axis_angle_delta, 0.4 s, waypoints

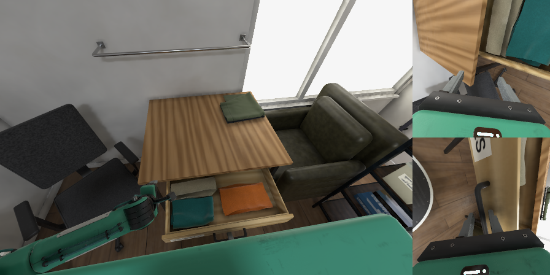R 241 -135 711, 75 -1 -66, 66 -1 75, 33. L 433 163 872, 62 -1 -78, -78 0 -62, 81. Base. Head -9 49. Camera 130 -11 1547, 65 -10 -75, -15 -99 0

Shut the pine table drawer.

right position: 0.0 0.0 0.0; rotation: 0.20 0.98 0.08 0.2; gripper: 3.1
left position: 0.0 0.0 0.0
base: 0.0 0.0 0.0
head: 0.1 -0.1
